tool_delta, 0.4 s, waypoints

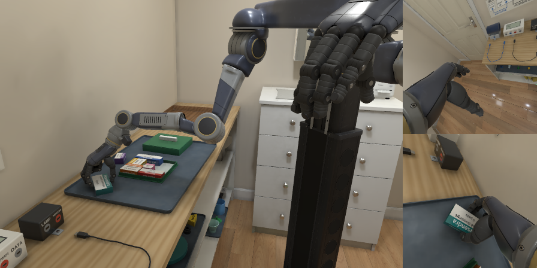R -355 514 942, 0 100 0, -90 0 -44, 55, tips 15 11 124, 24 80 125, 6 82 125, -10 40 66, -21 39 60. L 168 82 362, 0 100 0, 88 0 47, 96, tips 15 12 123, 21 -106 124, 4 -106 125, -12 -107 122, -28 -104 102. Base. Camera 542, 0 33 94, 100 0 0

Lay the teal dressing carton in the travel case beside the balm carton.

R500500500500500500482t501510500i499495500m500495500r500500497l500500498 L501500500500500500500 B500500500
